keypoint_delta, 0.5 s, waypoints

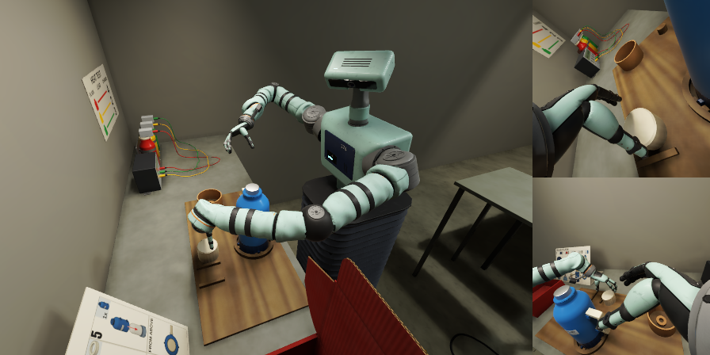R -92 397 821, 29 56 -78, -94 1 -34, 73, tips 12 -4 105, 18 82 105, 4 82 105. L -199 610 574, 0 100 1, 53 0 -85, 81, tips 13 10 103, 18 -88 105, 4 -90 105. Base. Camera 707, 0 54 84, 100 -1 0

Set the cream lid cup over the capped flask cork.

R500500500504500502495500499t500499500m500501500 L502542499496500502502501495t500500500i500498500m500500500 B500500500
